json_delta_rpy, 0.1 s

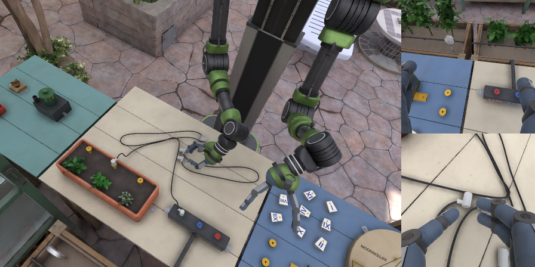R 517 -26 57, 16 -69 -70, -77 -53 35, 22, tips 0 -20 145, 12 19 147, -12 19 147. L 676 304 302, 75 19 -63, 13 -98 -14, 126, tips 0 75 145, 12 -74 147, -12 -74 147. Base. Camera 1002 154 1006, -53 -18 -83, -51 85 14

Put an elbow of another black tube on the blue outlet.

{"right": {"position": {"x": 4.0, "y": -9.8, "z": -6.5}, "rotation": {"roll": 0.0, "pitch": 0.1, "yaw": 0.7}, "grip": 0.18}}
